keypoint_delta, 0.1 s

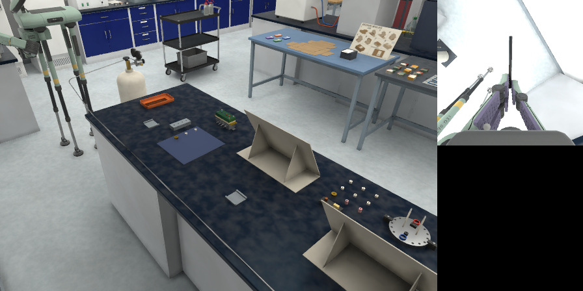R -1732 828 2313, 0 100 0, -100 0 -2, 4. Base. Camera 1027, 0 56 83, 100 0 0

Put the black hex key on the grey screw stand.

R500501499495499500504499500 B545516535
